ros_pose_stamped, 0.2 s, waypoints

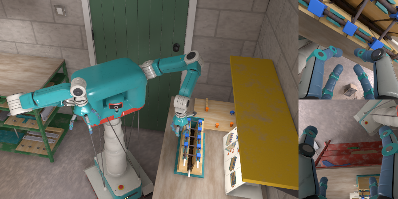R 323 -267 368, 0 1 -100, 0 100 1, 126, tips 0 -73 123, 72 0 123, 0 72 123, -72 0 123. L 470 216 185, 4 1 -100, 81 58 4, 33, tips 0 23 123, 23 0 123, 0 -23 123, -23 0 123. Base. Camera 1307 -509 1287, -66 41 -62, 52 86 1
right_pose: {position: {x: 0.3227, y: -0.2667, z: 0.3685}, orientation: {x: 0.001, y: -1.000, z: -0.005, w: 0.002}}
right_gripper: {position: 0.1261}
right_thumb: {thumb_x: 0.0000, thumb_y: -0.0726, thumb_z: 0.1232}
right_index: {index_x: 0.0724, index_y: 0.0000, index_z: 0.1233}
right_middle: {middle_x: 0.0000, middle_y: 0.0724, middle_z: 0.1233}
right_ring: {ring_x: -0.0724, ring_y: 0.0000, ring_z: 0.1233}
left_pose: {position: {x: 0.4701, y: 0.2162, z: 0.1848}, orientation: {x: 0.459, y: 0.888, z: 0.014, w: 0.016}}
left_gripper: {position: 0.0327}
left_thumb: {thumb_x: 0.0000, thumb_y: 0.0232, thumb_z: 0.1234}
left_index: {index_x: 0.0228, index_y: 0.0000, index_z: 0.1231}
left_middle: {middle_x: 0.0000, middle_y: -0.0229, middle_z: 0.1230}
left_ring: {ring_x: -0.0232, ring_y: 0.0000, ring_z: 0.1230}
base: {forward: 0.0000, left: 0.0000, turn_left: 0.000}

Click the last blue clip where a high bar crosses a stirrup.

right_pose: {position: {x: 0.3227, y: -0.2666, z: 0.3685}, orientation: {x: 0.000, y: -1.000, z: -0.005, w: 0.002}}
right_middle: {middle_x: 0.0000, middle_y: 0.0723, middle_z: 0.1233}
right_ring: {ring_x: -0.0723, ring_y: 0.0000, ring_z: 0.1233}
left_pose: {position: {x: 0.4557, y: 0.2599, z: 0.1854}, orientation: {x: 0.427, y: 0.903, z: 0.035, w: 0.038}}
left_gripper: {position: 0.0328}
left_index: {index_x: 0.0227, index_y: 0.0000, index_z: 0.1230}
left_middle: {middle_x: 0.0000, middle_y: -0.0228, middle_z: 0.1229}
left_ring: {ring_x: -0.0226, ring_y: 0.0000, ring_z: 0.1230}
